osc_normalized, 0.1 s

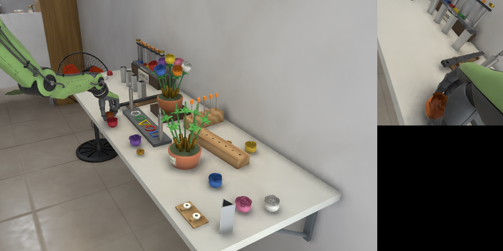R 642 -180 866, 0 0 -100, 100 -6 0, 40, tips 15 18 124, 24 74 125, 6 74 125, -10 40 66. Base. Camera -517 -933 1492, 85 28 -45, 32 -95 2

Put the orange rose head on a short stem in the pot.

[0.000, 0.000, 0.000, 0.000, 0.000, 0.000, 0.19, 0.003, 0.037, -0.006, -0.003, -0.014, -0.003, 0.000, 0.000, 0.000, 0.000, 0.000, 0.000, 0.000, 0.000, 0.000]
